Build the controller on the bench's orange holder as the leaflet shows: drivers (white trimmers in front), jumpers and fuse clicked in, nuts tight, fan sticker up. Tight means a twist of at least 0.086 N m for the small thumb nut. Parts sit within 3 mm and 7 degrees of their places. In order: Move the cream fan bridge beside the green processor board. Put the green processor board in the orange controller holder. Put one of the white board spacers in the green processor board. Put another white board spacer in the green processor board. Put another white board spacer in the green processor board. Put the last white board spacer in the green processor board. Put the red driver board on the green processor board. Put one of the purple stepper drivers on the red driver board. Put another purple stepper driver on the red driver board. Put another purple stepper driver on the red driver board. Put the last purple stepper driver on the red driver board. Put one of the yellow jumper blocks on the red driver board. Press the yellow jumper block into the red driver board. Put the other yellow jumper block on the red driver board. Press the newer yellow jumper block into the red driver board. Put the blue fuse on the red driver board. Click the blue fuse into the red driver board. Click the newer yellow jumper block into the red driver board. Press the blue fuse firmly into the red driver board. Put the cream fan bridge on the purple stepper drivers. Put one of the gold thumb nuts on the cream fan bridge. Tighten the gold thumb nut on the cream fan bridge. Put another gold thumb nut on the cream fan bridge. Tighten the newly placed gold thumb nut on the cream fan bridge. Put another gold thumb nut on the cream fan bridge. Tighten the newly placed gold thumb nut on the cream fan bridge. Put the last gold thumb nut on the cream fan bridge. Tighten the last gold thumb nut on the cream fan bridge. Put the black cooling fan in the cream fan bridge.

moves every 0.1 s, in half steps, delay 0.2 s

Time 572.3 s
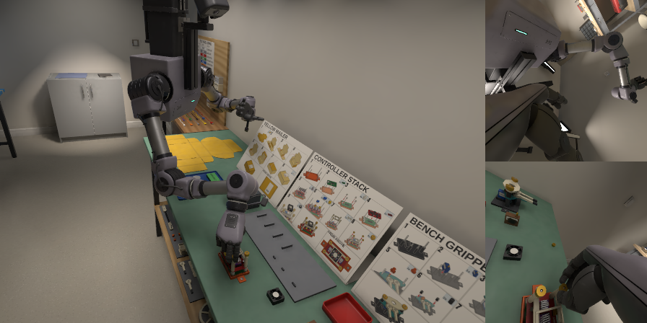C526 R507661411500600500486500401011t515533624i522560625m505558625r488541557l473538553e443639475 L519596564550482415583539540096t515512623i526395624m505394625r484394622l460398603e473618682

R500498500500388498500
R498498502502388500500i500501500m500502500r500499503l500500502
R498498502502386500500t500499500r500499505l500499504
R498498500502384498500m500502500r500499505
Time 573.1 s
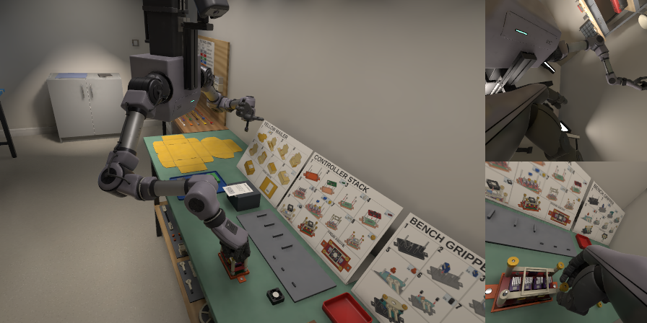C526 R506661411498600499600501493016t515531624i522562625m505562625r489540563l473537557e410622447 L519596564550482415583539540096t515512623i526395624m505394625r484394622l460398603e473617682

R502498498502386500500t500502501i500497501m500497501
R502498500502386500500t500503500m500496500
R502496504502416502500t500505500i500495500m500495500
R500496504502464504500t500505500i500499499m500501500
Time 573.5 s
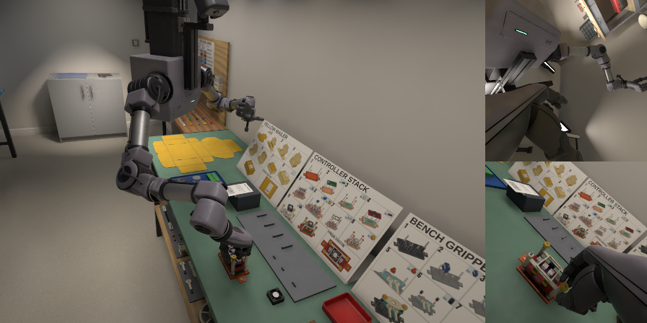C526 R505661410500600499573501569016t515531624i522563625m505562625r489540565l473538559e429618444 L519596564550482415583539540096t515512623i526395624m505394625r484394622l460398603e473618682

Rt501502500i500497499m500499500
Rt502508497i500494498m500497498r500500499l500500499
R500500502500502500500t502513495i499491497m500491496r500500497l500500497
R500502500500534500500t502515494
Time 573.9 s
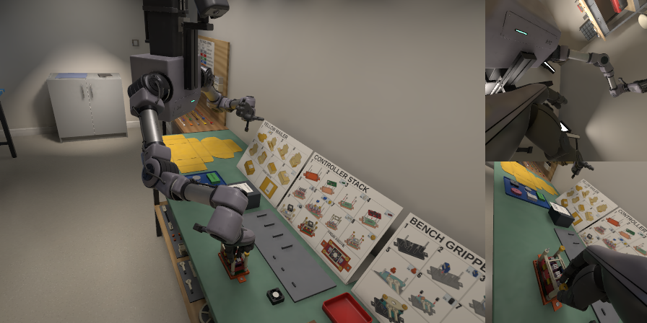C526 R506661411500600500542500591011t514534625i522560625m505560626r489540566l473538559e444614446 L519596564550482415583539540096t515512623i526395624m505394625r484394622l460398603e473618682

R500500500500580500500t501511496i500495498m500496498r500500497
R498500500500604500500r500500497l500500498
R500500502500612500500t501511496i499493498m500495498l500500498
R502500502500612498500t501513496i499492498m500493497r500500497l500500498
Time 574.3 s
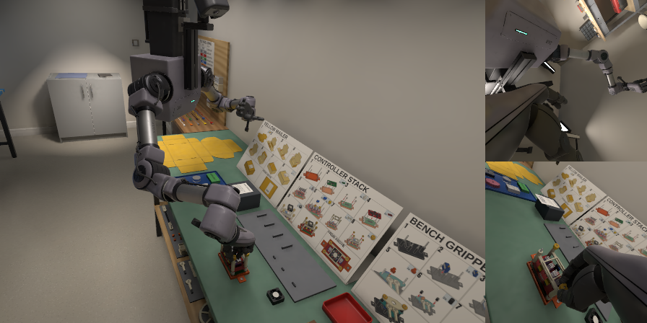C526 R506661411499600499566501575007t515536624i521558625m505557624r489540563l473538557e434617444 L519596564550482415583539540096t515512623i526395624m505394625r484394622l460398603e473617682

R502500502500612496500t502514495i499491497r500501497l500500498
R502500502500612496500l500501498
R502500502500614498500r500501498l500501498
R502500500498612498500r500501498l500501498
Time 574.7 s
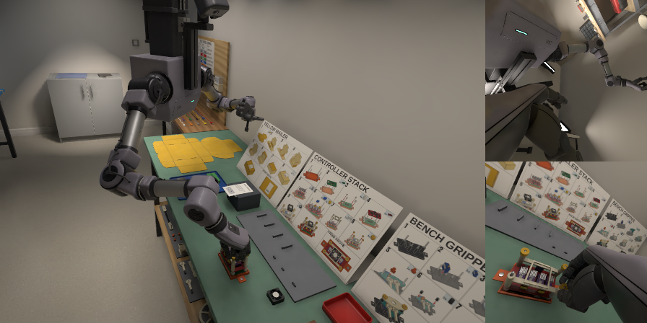C526 R506661411499600500600501502007t515536624i521558625m505557624r489540559l473538554e411621446 L519596564550482415583539540096t515512623i526395624m505394625r484394622l460398603e473617682

R502498500498616500500
R502498498498618500500
R502500498498614500500t501513496i499493498r500501499l500501499
R502498498498614502500t500506498i500497499m500498499r500501500
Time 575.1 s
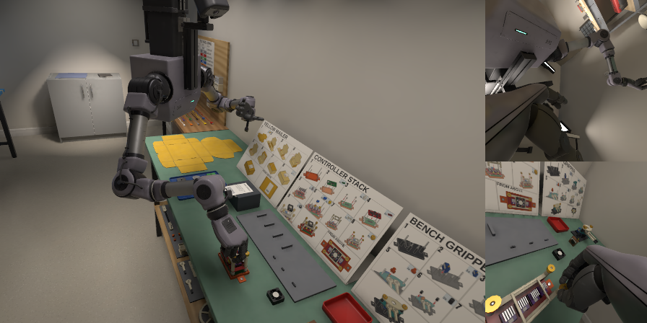C526 R506661411500600501568501426007t515536623i521558625m505557624r488542556l473539552e417635461 L519596564550482415583539540096t515512623i526395624m505394625r484394622l460398603e473618682

R502498498499612504500t500501500i500501500m500501500r500500501l500500501
R502498500499578504500t500500499r500499501l500499501
R500498500498530502500i500501500m500501500
R498500500498472502500t501500500i500501500m500501500
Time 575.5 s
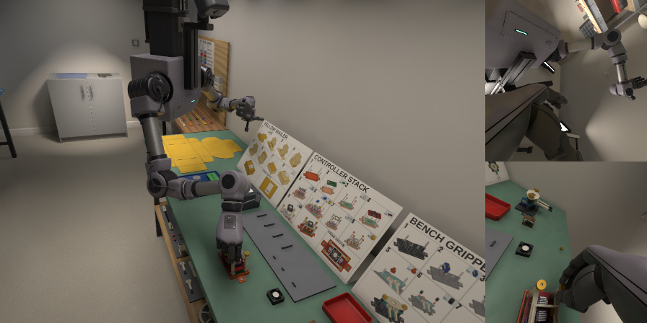C526 R506661411501600501491501400009t515534624i521559625m505558624r488542556l472540551e441639474 L519596564550482415583539540096t515512623i526395624m505394625r484394622l460398603e472618682

R498500500500426502500t500499500i500502500
R498500500500398500500t500499500m500501500
R498500500500388500500
R498500500500386500500
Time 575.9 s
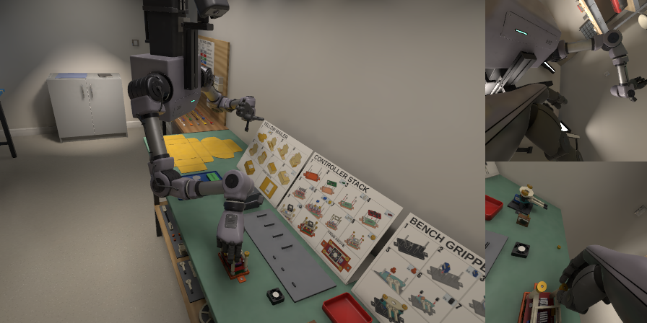C526 R507661411500600500503500400012t515533624i522560625m505560625r488541557l473539552e438640474 L519596564550482415583539540096t515512623i526395624m505394625r484394622l460398603e473618682

R498498500502384498500
R498498500502386498500i500501500m500502500r500499504l500499503
R498498500502386498500t500499500r500499505l500499505
R500498500504386500500t500499501r500499506
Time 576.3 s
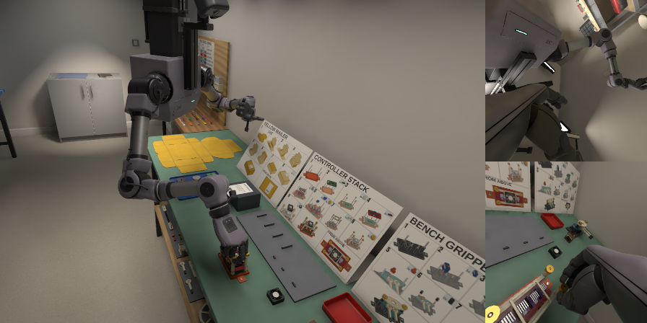C526 R506661411499600499576500435013t515532623i522562625m505560625r488541557l473539552e415633459 L519596564550482415583539540096t515512623i526395624m505394625r484394622l460398603e473617682

R500496498504388500500r500500505l500500504
R500496498502388498500r500500504
R500498498502384498500r500500503l500500502
R502498498502388500500t500504500i500496500m500497500
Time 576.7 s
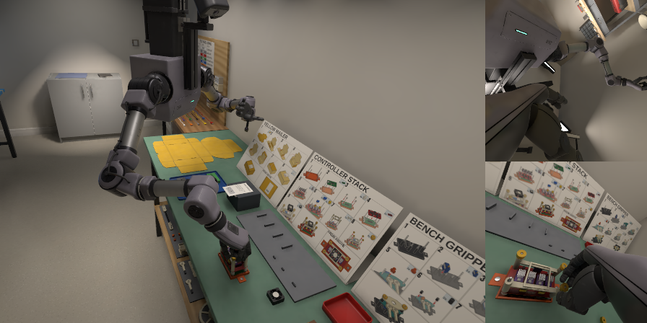C526 R506661411498600499599502513016t515531624i522562625m505562625r489540563l473538557e412620445 L519596564550482415583539540096t515512623i526395624m505394625r484394622l460398603e473618682

R502498500502386500500t500505500m500496501l500500501
R502496502502418500500t500505500i500495500
R500496504502468502500t500505500i500500499m500501500
R498500502500526502500t500506498i500498499m500498499
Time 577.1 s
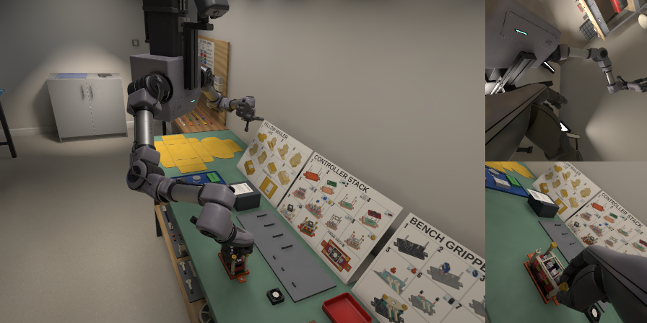C526 R506661410501600499557501582012t515534624i522561626m505560625r489540566l473538559e437616445 L519596564550482415583539540096t515512623i526395624m505394625r484394622l460398603e472618682

R498502500500576502500t501512495i500495498m500495497r500500497l500500498
R498502502500602500500t502517494i499492498m500492497
R500500504502612500500t502516494i499491497m500493497r500500497l500500497
R502498504502612498500r500500497
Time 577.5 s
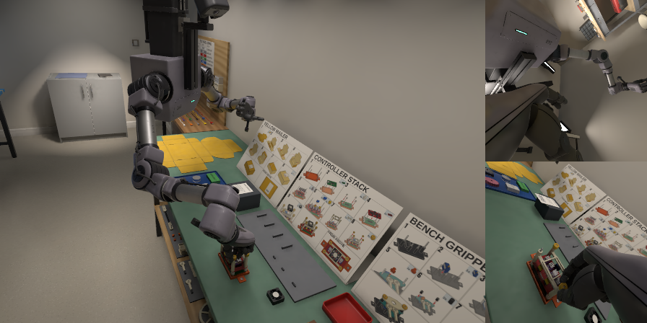C526 R506661410500600499566501575008t514536624i522560625m505559625r489540565l473538559e433617444 L519596564550482415583539540096t515512623i526395624m505394625r484394622l460398603e473618682

R502500504500614498500t503515495l500500498
R502500504500614496500r500500497l500500498
R504498501500614496500r500500497l500500498
R504498500498616498500
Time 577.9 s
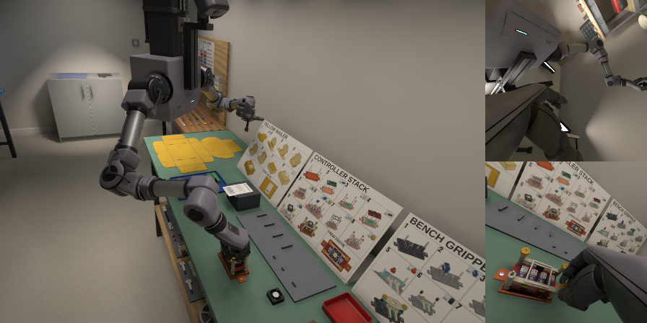C526 R506661411498600500600502502007t514537624i522559625m505558625r489540561l473538556e411621446 L519596564550482415583539540096t515512623i526395624m505394625r484394622l460398603e473617682

R504500500498616500500t504515494r500501497l500501498
R504498498498614500500
R504498498498614500500t504514495i499493498l500500498
R502498498498614502500t502507498i500497499m500498499r500500501l500499500
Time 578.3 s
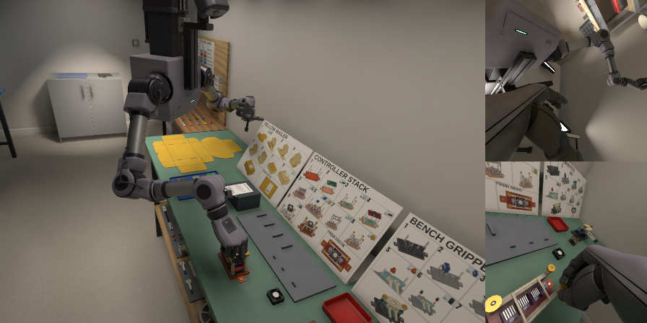C526 R506661411500600501568501427007t514537624i521559625m505558625r488540558l473538554e417635461 L519596564550482415583539540096t515512623i526395624m505394625r484394622l460398603e473618682

R502498498498614502500t500501500i500501500m500501500r500499501l500499501
R502498498499580504500t501500500
R500498500499530504500t501500500i500501500m500501500
R498500500500476502500i500501500
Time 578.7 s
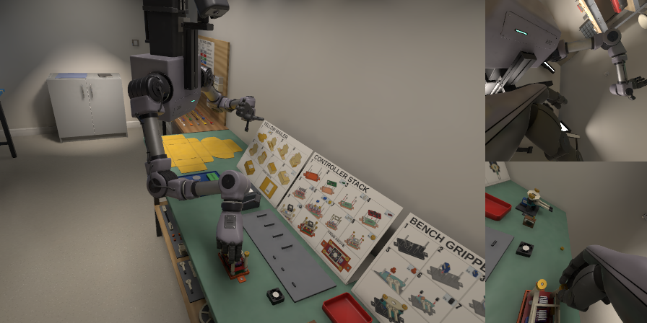C526 R507661411501600501491501400009t512535624i522559625m505559625r488541558l473538553e441639475 L519596564550482415583539540096t515512623i526395624m505394625r484394622l460398603e472618682

R498502500500432500500t501500500i500502500m500502500
R498500498500406500500t501499500i500503500
R498500500500398500500t500499499i500502500
R500498500500394500500t500499499i500499500
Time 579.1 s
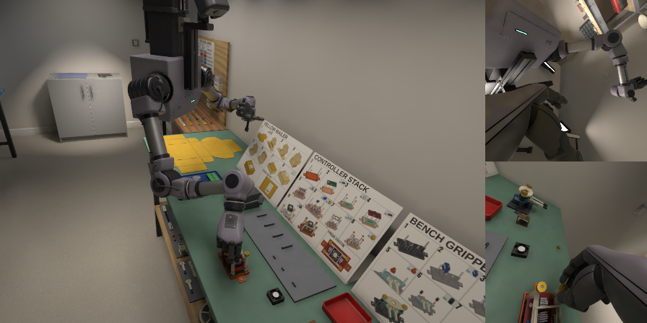C526 R507661411500600500502500400012t513533625i522561625m505560625r489540558l473538554e439640474 L519596564550482415583539540096t515512623i526395624m505394625r484394622l460398603e473618682

R498498500500396498500
R498500500502394498500i500499500
R498500500502396500500r500500501l500500501
R500498500502394500500t500499501r500500502
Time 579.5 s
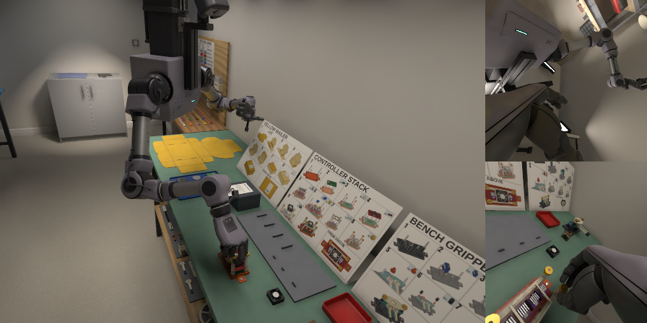C526 R506661411499600499571500429015t514532624i522561625m505562625r489540558l473538554e417635460 L519596564550482415583539540096t515512623i526395624m505394625r484394622l460398603e473617682

R500498500504394498500r500500503l500500502
R500496498504396498500t501499500i500501500r500500504l500500503
R500496498502394498500t501501500m500499500r500500506l500500505
R500498498502392498500t501505500i500497500m500496500r500500505
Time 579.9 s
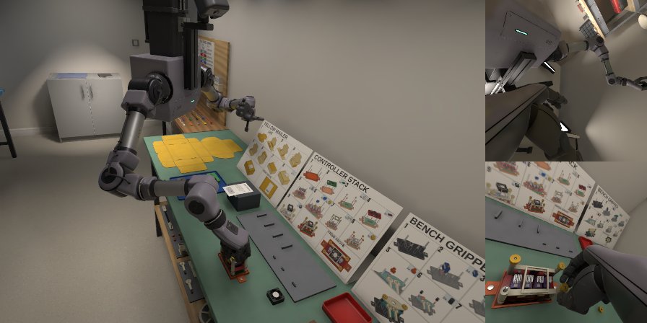C526 R506661411499600499600501498015t514531624i522561625m505562625r489540560l473538555e410622446 L519596564550482415583539540096t515512623i526395624m505394625r484394622l460398603e473618682

R500500498502396500500m500495500
R502498502502424500500t500505500i500496500m500499500
R500496504502466502500i500501500m500501500
Rt501507498i500498499m500498499l500500499
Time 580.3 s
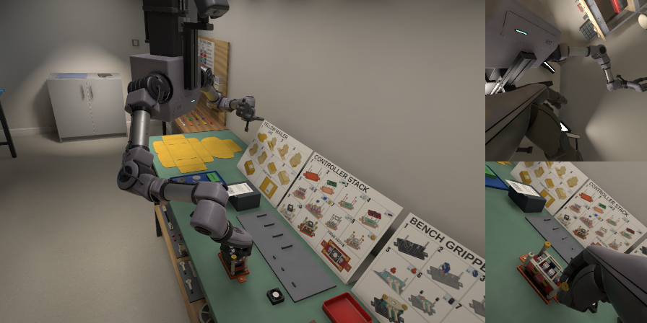C526 R506661410500600499572500570011t515534624i522561625m505560626r489540566l473538560e430618444 L519596564550482415583539540096t515512623i526395624m505394625r484394622l460398603e472618682

Rt502513495i500495498m500494497r500500497l500500497
R502500502500502500500t502513495i499494498m500492497
R502500502500522500500t502514495i500494498m500492497r500500497
R500500502500550500500t503518494i499493498m500492497r500500497l500500498
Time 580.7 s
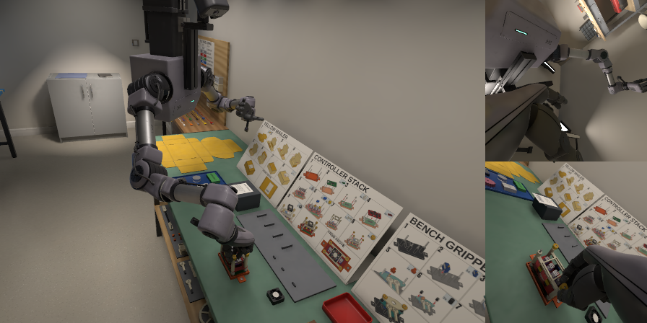C526 R505661411500600500561500579009t514536624i522559625m505559625r489540565l473538559e436616444 L519596564550482415583539540096t515512623i526395624m505394625r484394622l460398603e473618682

R500500500500568500500t503521492i499492498m500491496l500500498
R500500500500574500500i499492497m500490495r500500497l500500498
R502500500500574498500t505524490i499491497m500488494r500501497l500500498
R502500500500570498500t505524490m500487494l500501498
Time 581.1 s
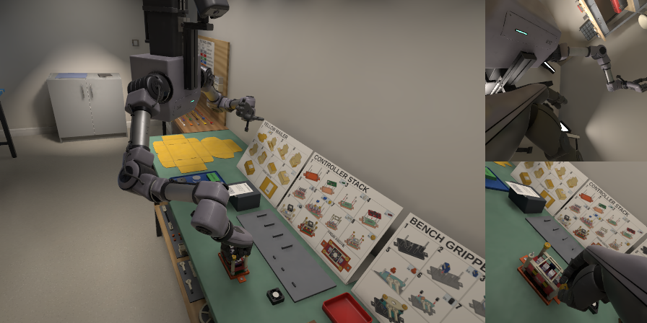C526 R506661411499600500582501557008t513536624i521558625m505559625r489540561l473538556e424618444 L519596564550482415583539540096t515512623i526395624m505394625r484394622l460398603e473617682

R502500500500572498500m500487494r500501497l500501498
R504500500500572498500i499491496r500501498l500501498
R504500500500574498500
R502500500500574500500
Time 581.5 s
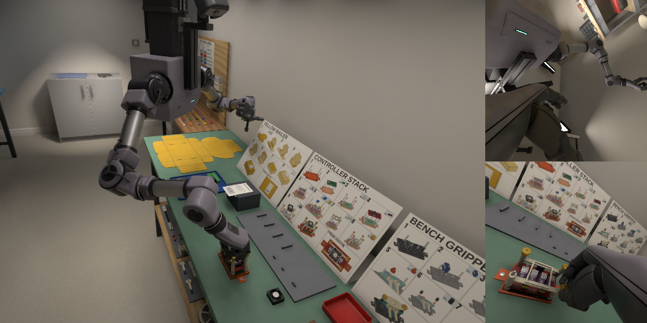C526 R506661411499600500600501507006t513537624i521557625m505558625r488541558l473538553e411620445 L519596564550482415583539540096t515512623i526395624m505394625r484394622l460398603e473617682

R502500498500572500500t508524490i499493497r500501499l500501499
R502500498500574500500
R502498498500572502500
R502500498500574502500
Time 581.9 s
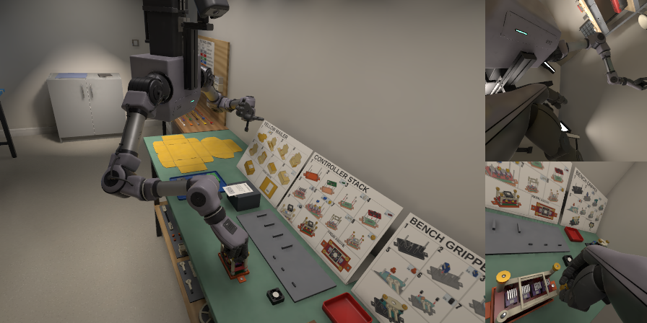C526 R506661411500600500589500454006t511537624i521556624m505558625r488542556l473539552e410628453 L519596564550482415583539540096t515512623i526395624m505394625r484394622l460398603e473618682

R501500496498574502500t510524490m500487493l500501500
R500500496498574502500
R500500496500574502500
R500500496500574502500
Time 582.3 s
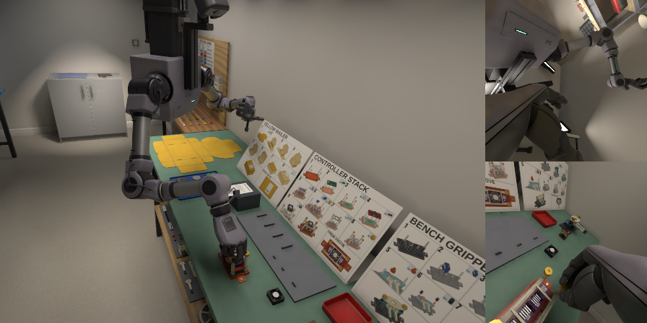C526 R506661411501600500553500415006t511537624i521557624m505559625r488543556l472540551e422638465 L519596564550482415583539540096t515512623i526395624m505394625r484394622l460398603e473618682

R500500496500574502500t512525490
R502500498500572502500
R506498499500552502500i499488496m500496498
Ri499487495m500501501
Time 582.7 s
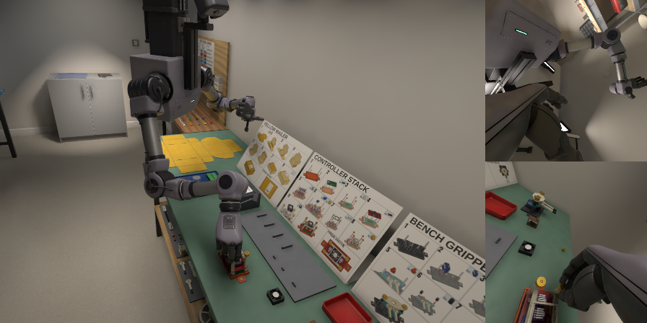C526 R506661411501600500501500400005t512537624i522559624m505553623r488543556l472541551e438640474 L519596564550482415583539540096t515512623i526395624m505394625r484394622l460398603e473618682

Rt511524489i499485494m500504503
R505500495500500500500
Rt506524489i499484494
Rt504522491i499486495
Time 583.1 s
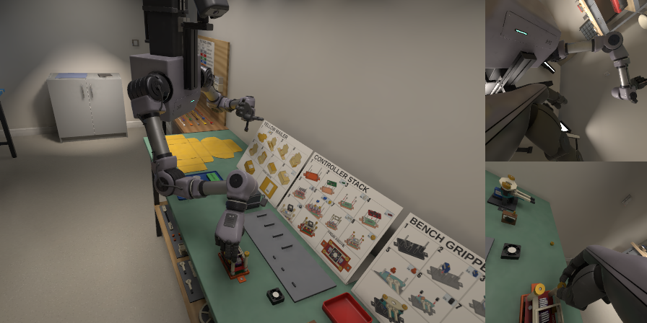C526 R506661411500600500478500402003t517537624i522561625m505549620r488543556l472541551e445639476 L519596564550482415583539540096t515512623i526395624m505394625r484394622l460398603e472618682

Rt502510497i499493498m500501501
Rt501500500i500501500m500501500
Rt501500500
Rt501500500i500501500
Rt501500499i500501500m500503501
Rt501500499i500502500m500505501
Rt501498499i500503500m500507502
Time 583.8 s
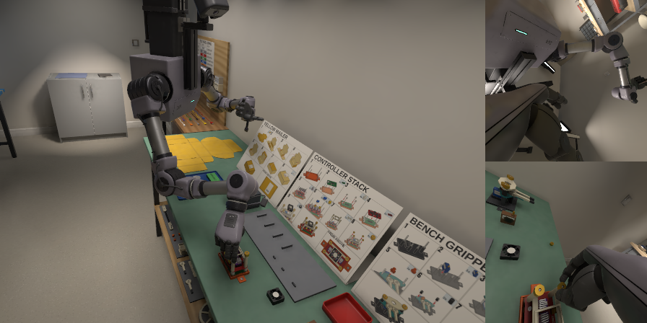C526 R506661411500600499478499402006t517534625i522562625m505548619r488543556l472541551e445639476 L519596564550482415583539540096t515512623i526395624m505394625r484394622l460398603e473618682

Ri500502500m500508503
Ri500499500m500508504
Rm500509504
R506502497502468500500m500510504
R504502498502426500500
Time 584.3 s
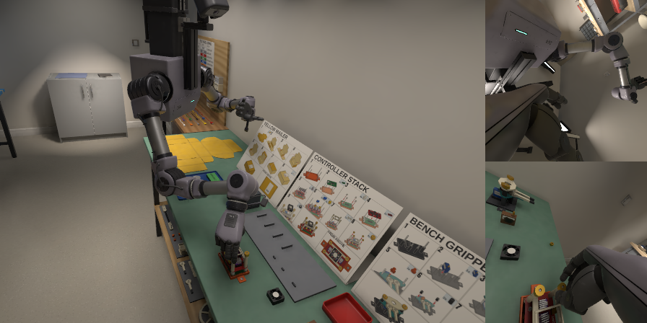C526 R506661411500600499478499403010t518532624i522564625m505550619r488543556l472541551e445639476 L519596564550482415583539540096t515512623i526395624m505394625r484394622l460398603e473618682

R504502498500402500500m500511505
R504502500500396500500m500511506
R502500502502396500500m500500501
R498500502502394500500t500501500m500494498
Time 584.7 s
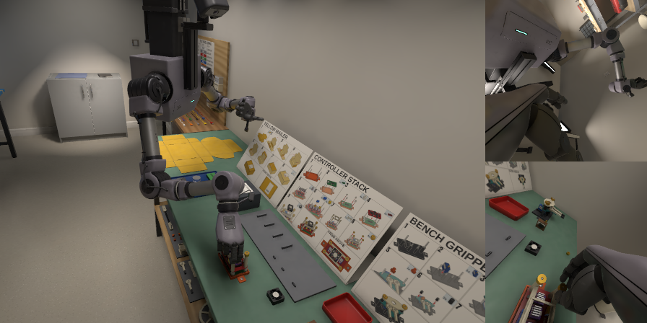C526 R506661411500600499531499405014t518532624i522563625m505560622r488543556l472541551e433640472 L519596564550482415583539540096t515512623i526395624m505394625r484394622l460398603e473617682

R498500502502394500500
R498500502502394498500t499499500m500500501r500499504l500499503
R498500502504394498500m500502501
R498500502504394500500t497498501m500506503r500498508l501497507
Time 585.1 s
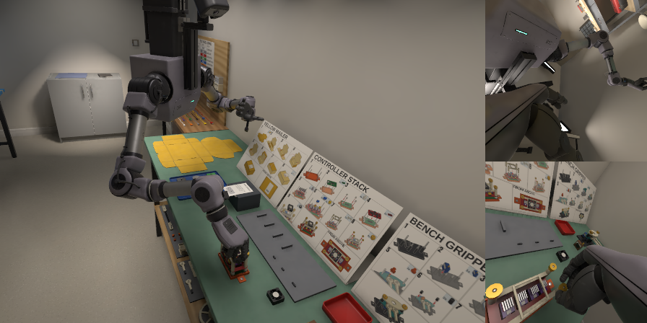C526 R506661411499600499588501453013t518532624i522563625m505557622r488543556l472540551e413631456 L519596564550482415583539540096t515512623i526395624m505394625r484394622l460398603e473617682

R500498502502394500500t498502501i500496500m500504502r500498508l501498506
R500496500502398498500t499503501i500495500
R500496502504422498500t500506500
R502496502504464498500t500506500i500499500
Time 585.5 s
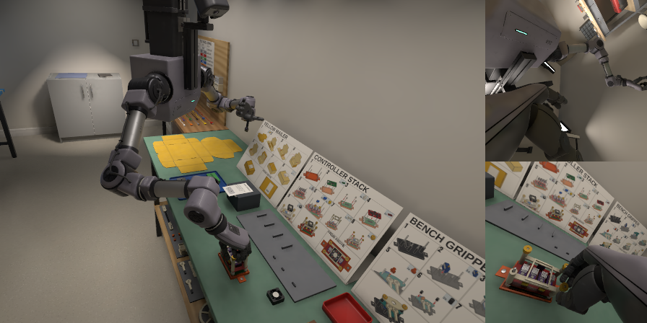C526 R506661411499600499596502527015t515532625i522561625m505562625r489540565l473537559e413620445 L519596564550482415583539540096t515512623i526395624m505394625r484394622l460398603e473618682

Rt500503499i500498499
R498500502t501509497i500495499m500496499r500500498l500500499
Rt502514494i499492497m500494497r500500497l500500497
Rt501510496i500495498m500496498
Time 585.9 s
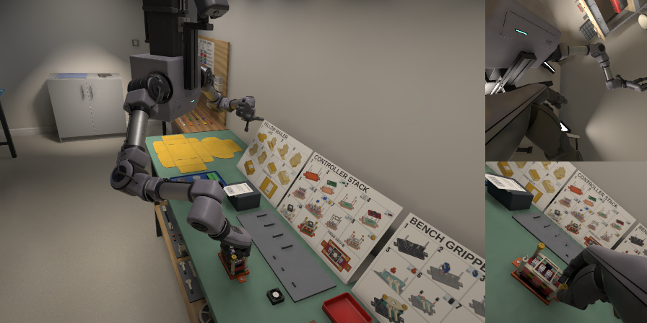C526 R506661411500600500587500550011t515534625i522560625m505562625r489540566l473538559e421618443 L519596564550482415583539540096t515512623i526395624m505394625r484394622l460398603e473618682

R502500500500522500500t501512496i500495498m500497499r500500497
R502500500500552500500t502515495i499493498m500495498r500500497l500500498
R502498500500568500500t503518494i499492498m500494498l500500498
R502498500500572498500t503520493i499491497m500493497r500500497l500500498
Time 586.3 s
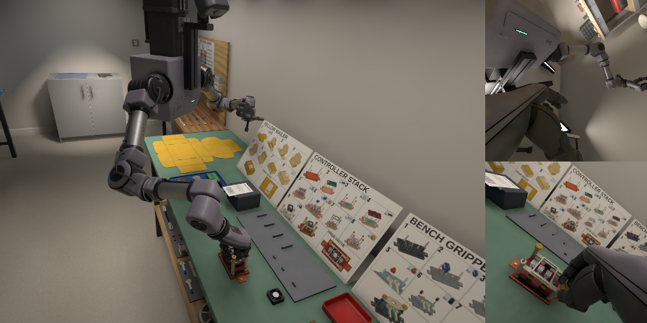C526 R506661411500600500592500539008t514535624i521558625m505560624r489540563l473538556e419618444 L519596564550482415583539540096t515512623i526395624m505394625r484394622l460398603e473618682

R504498498498574498500t503521491i499490496m500491496l500501498
R503500496498574500500t503523490m500489495r500501497l500501498
R503500496500574500500r500501497l500501498
R503498496500574500500t506523490l500501498
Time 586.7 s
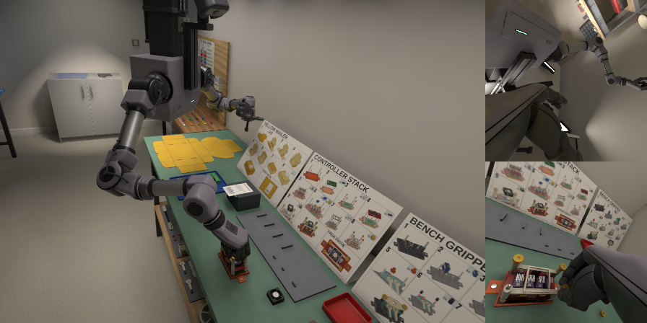C526 R506661412500600500599500487006t514537624i521556624m505561625r489540559l473538554e409621446 L519596564550482415583539540096t515512623i526395624m505394625r484394622l460398603e473618682

R501498496498574500500r500501498
R501498494498574502500
R499498492498576502500t503520491i500496498m500487494r500502499l500501499
R499498490498574502500
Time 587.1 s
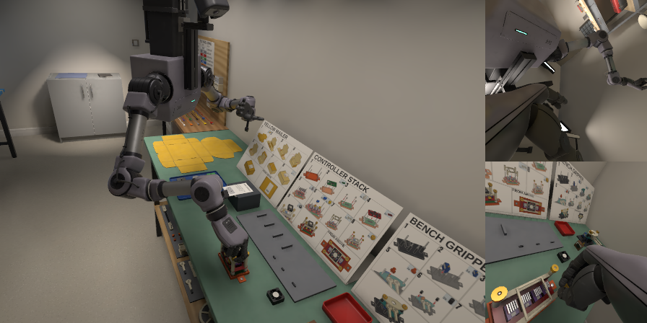C526 R507661412501600501578500437003t516539623i521552623m505561625r488541556l472539552e412631456 L519596564550482415583539540096t515512623i526395624m505394625r484394622l460398603e473618682

R495502491499574504500t498514494i500495498m500486493
R491504493499572504500t499515493m500489495
R492504497499554504500
Rt499518492
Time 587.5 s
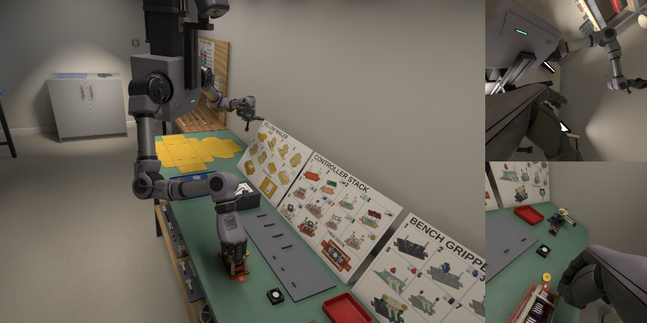C526 R508660411502600500534500406000t520543622i521551623m505559624r488543556l472540551e427639468 L519596564550482415583539540096t515512623i526395624m505394625r484394622l460398603e472618682

hold
Rm500490496
Rt499516493m500491496
Rt499507497i500498499m500496498
Rt500499500i500501500m500500499
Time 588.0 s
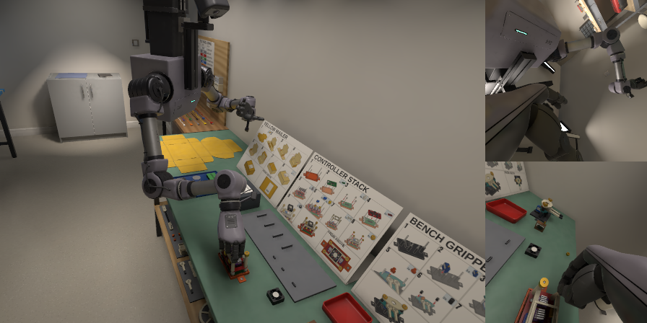C526 R508660411502600499518499402000t519543622i521550622m505559624r488543556l472540551e434640472 L519596564550482415583539540096t515512623i526395624m505394625r484394622l460398603e473618682

Rm500501500
Rt500499500m500501500
Rt499499500i500502500m500501500
Rt499497500i500504501m500502500
Rt499494500i501507501m500504500
Rt499494500i501508501m500503500
Rt498494500i501507501m500501500
Rt498497500i500504501m500498500
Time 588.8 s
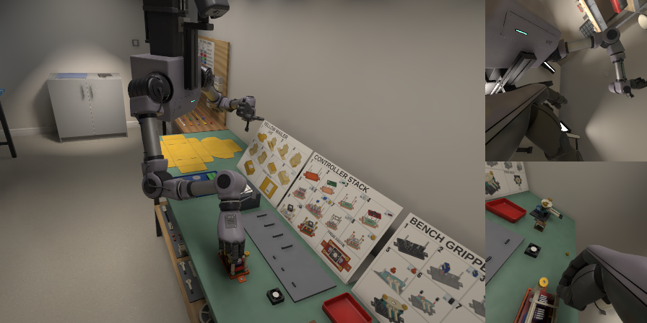C526 R507660411501600499518499402002t520540622i521552622m505562624r488543556l472540551e434640472 L519596564550482415583539540096t515512623i526395624m505394625r484394622l460398603e473618682

R498504500502468502500t495492502i501510503m500501501r501497511l501497509
R498502500500422502500t496496502i501507502m500502501
R496502499500394500500t498503500i500502501m500499500r500498507l500499506
R496500500502388500500t500513497i499494499m500496499r500501498l500501499
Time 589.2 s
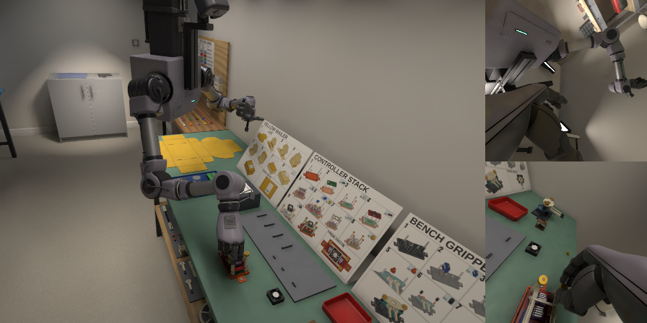C526 R507661411500600500526500403014t518533622i522561624m505563624r488542558l473539552e431640471 L519596564550482415583539540096t515512623i526395624m505394625r484394622l460398603e473618682

R498498502502388500500t500499501i500499500m500500501r500500501l500500501
R500498500502390498500t500498501i500501500m500501501r500500502l500500501
R500498498502386498500t500503500i500500499m500499500r500500501l500500501
R500496496502390498500t501513496i500494498m500494497r500500497l500500497
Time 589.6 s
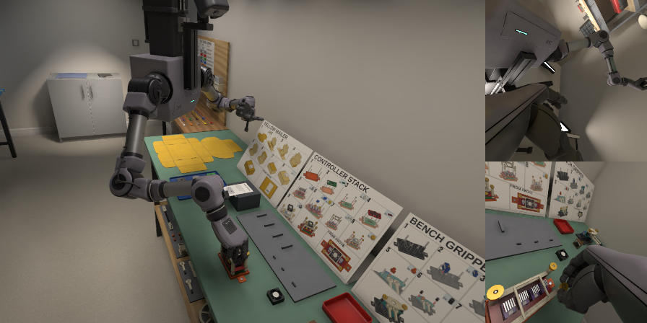C526 R506661411499600500587501451011t516536623i522562625m505562624r489541563l473538558e412630455 L519596564550482415583539540096t515512623i526395624m505394625r484394622l460398603e473617682

R500496500502420498500t499498501i500502501m500500501r500500499l500500499
R502496502502464498500t499495501i500501501m500502501r500500502l500500501
Rt499501500i500503501m500500501r500500502
R500500500502498500500t501511497i500497499m500495498r500500499l500500499
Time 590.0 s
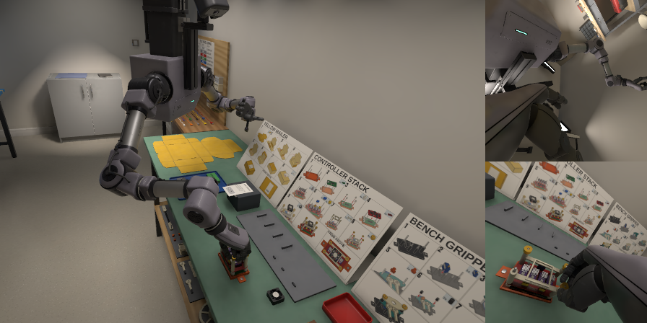C526 R506661411499600499598501522010t516536623i522561624m505561624r489540564l473538557e413619444 L519596564550482415583539540096t515512623i526395624m505394625r484394622l460398603e473618682

Rt502518494i500494498m500492497r500500497
R502498500t501515495l500500497
Rr500500497l500500498
R504498500500522500500t502521491i499493498m500489495r500500497l500500498
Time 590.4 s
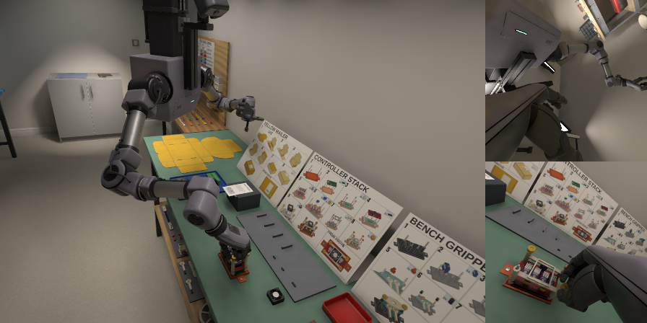C526 R505661411500600500597500526009t516537623i522561624m505560625r489540564l473538557e414619444 L519596564550482415583539540096t515512623i526395624m505394625r484394622l460398603e473618682

R504498500500552500500t502524489i499492497m500488494l500500498
R504498500498570498500t503526489i499491497m500487494r500500497l500500498
R504498500498576498500t503525489l500501498
R504498500500576498500r500501497l500501498
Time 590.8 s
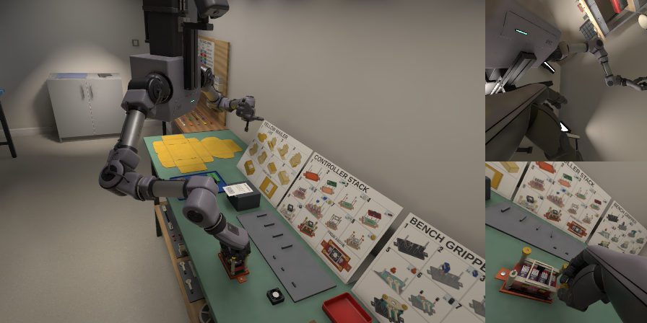C526 R505661411499600501600501509007t515538623i522559624m505560624r489540560l473538555e411620445 L519596564550482415583539540096t515512623i526395624m505394625r484394622l460398603e473618682

R506498499500576498500l500501498
R504498498498576500500t508525488
R503498496498576500500r500501499l500501499
R503498496498578500500
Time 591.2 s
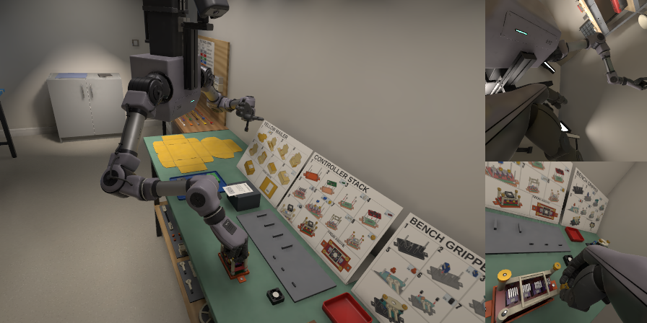C526 R506661412500600501589500455006t510538623i521557623m505560624r488541557l473539552e410628453 L519596564550482415583539540096t515512623i526395624m505394625r484394622l460398603e473618682

R501498494498576502500t511526488i500496499m500485493r500501499l500501499
R499498492498554502500
R495498493498526502500t502521490m500481491r500501499
Rt498513494i499493497m500486494
